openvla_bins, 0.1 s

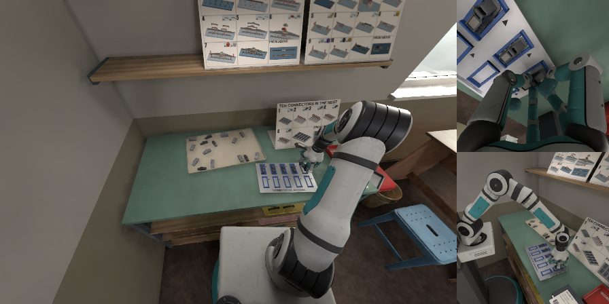R 461 80 904, 0 65 76, 100 -2 2, 12, tips 0 -15 147, 25 -8 108, 8 10 146, -7 11 147, -25 -9 108. Base. Camera 794, 0 -64 -77

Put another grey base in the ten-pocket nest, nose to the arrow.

128 129 129 126 128 130 0 128 128 128 128 128 128 128 128 128 128 128 128 128 128 128 128 128 128
